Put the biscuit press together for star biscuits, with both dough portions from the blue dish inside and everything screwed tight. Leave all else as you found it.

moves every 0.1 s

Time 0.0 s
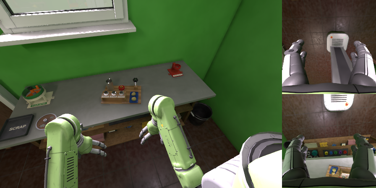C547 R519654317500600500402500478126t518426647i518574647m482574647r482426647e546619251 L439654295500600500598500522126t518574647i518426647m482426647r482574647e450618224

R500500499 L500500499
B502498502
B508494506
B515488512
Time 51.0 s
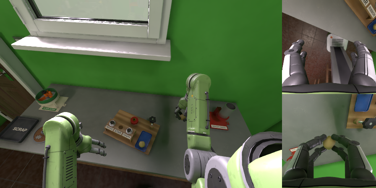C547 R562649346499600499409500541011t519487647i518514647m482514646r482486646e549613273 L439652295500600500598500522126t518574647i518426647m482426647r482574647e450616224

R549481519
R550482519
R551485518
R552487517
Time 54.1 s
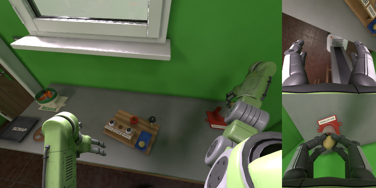C547 R640649366500600500409500541014t519485647i518515647m482515646r482484646e591594306 L438651295500600500598500522126t518574647i518426647m482426647r482574647e450616224

R489488496t500489499i500511500m500511500r500489500
R476487493
R463489490t500496500
R452491488
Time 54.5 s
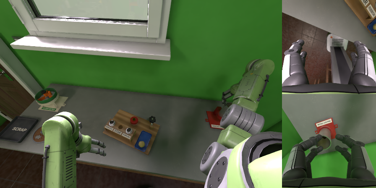C547 R631645364500600500409500541035t519474646i518525647m482526646r482474646e585596303 L438651295500600500598500522126t518574647i518426647m482426647r482574647e450616224

R446493487
R443495487
R443496487
R444497487
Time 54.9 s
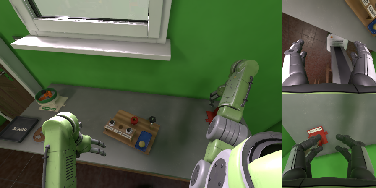C547 R609642359501600500409501541036t519473647i518526647m482526646r482474646e571601295 L439651295500600500598500522126t518574647i518426647m482426647r482574647e450616224

R443499487t500502500i500499500m500499500r500501500
R443500487t500504499i500495499m500495499r500504499
R443501487t500501500i500499500m500499500r500501500
R443503488
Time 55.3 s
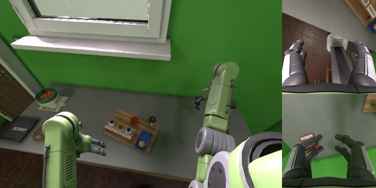C547 R586642354501600500409501541031t519476646i518523646m482524646r482476646e559605286 L439651295500600500598500522126t518574647i518426647m482426647r482574647e450616224

R443506488r500499501
R444512488
R446517486i500501500
R449521485
